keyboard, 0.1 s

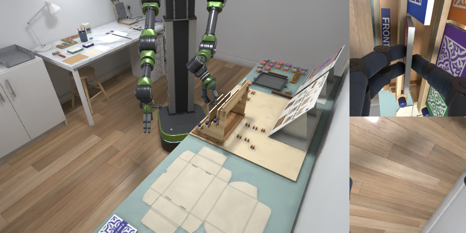R -171 873 1054, 0 98 -19, -7 -19 -98, 126, tips 0 -75 146, 12 74 147, -12 74 147. L 191 773 1120, 17 97 -17, 78 -24 -58, 2, tips 0 10 145, 12 -9 147, -12 -8 147. Base. Camera 914, -2 61 79, 100 3 0

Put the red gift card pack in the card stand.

L> d1 f3 s2 l2 x2
